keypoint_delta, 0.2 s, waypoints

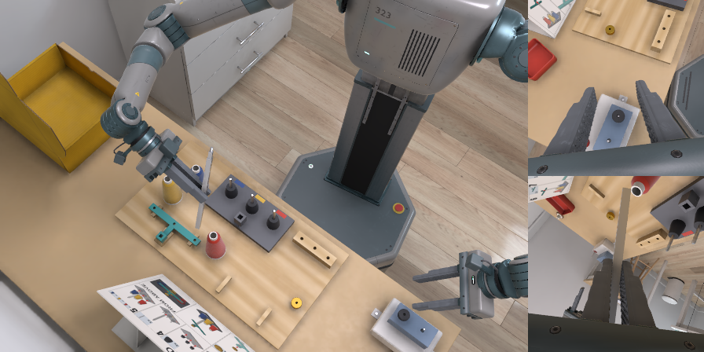R -120 1128 538, 68 59 -43, 24 37 90, 11. L 376 1142 307, -56 82 9, 15 -1 99, 52. Camera 1403, 2 89 46, 100 -2 0

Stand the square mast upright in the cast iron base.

R529530517500503503501489482 L500500500
